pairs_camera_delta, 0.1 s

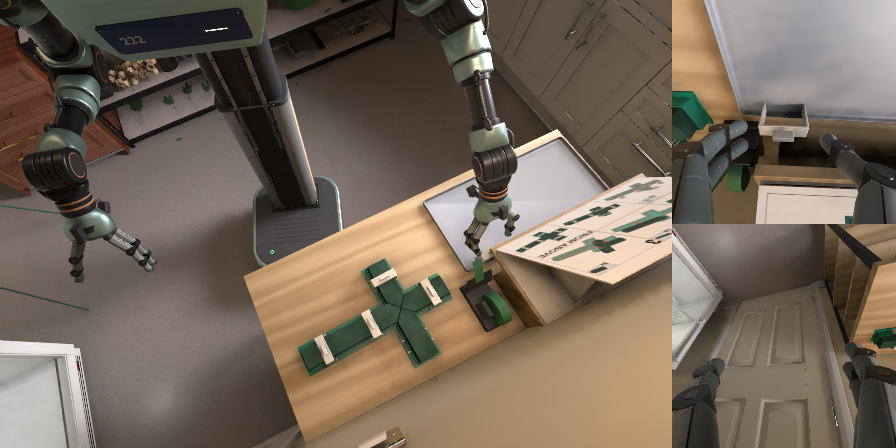R -478 98 750, 12 84 52, 98 -19 8, 126, tips 0 -75 146, 12 74 147, -12 74 147. L 395 40 879, 27 72 64, 90 -42 10, 79, tips 0 48 145, 12 -48 146, -12 -48 146. Base. Camera 943, -7 -36 -93

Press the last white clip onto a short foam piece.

R: position x=+0 y=+0 z=+0 middle middle_x=+0 middle_y=+0 middle_z=+0 | L: position x=+7 y=+18 z=+15 rotation rx=+0.0 ry=+0.1 rz=-0.1 grip=+1 thumb thumb_x=+0 thumb_y=+0 thumb_z=+0 index index_x=+0 index_y=+0 index_z=+0 | base forward=+0 left=+0 turn_left=+0.0
